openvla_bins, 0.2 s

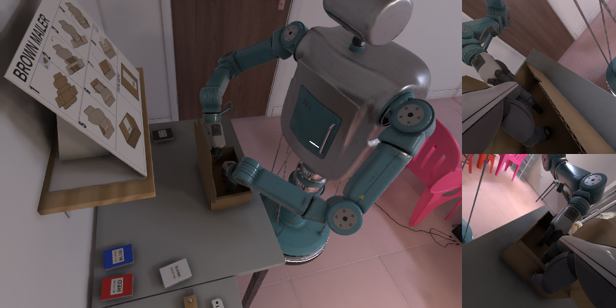R -60 5 1051, -17 67 72, 28 74 -61, 0, tips 16 36 123, 17 54 123, 6 45 62. L -16 109 994, -25 69 69, 28 73 -63, 16, tips 14 -25 123, 16 -69 124, 6 -44 72. Base. Camera 822, 9 -67 -73

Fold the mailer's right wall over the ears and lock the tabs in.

128 131 131 128 128 128 0 127 125 129 127 131 130 128 128 128 128 128 128 128 128 128 63 128 128 128 128 128 128 128 128 128 128 128 128
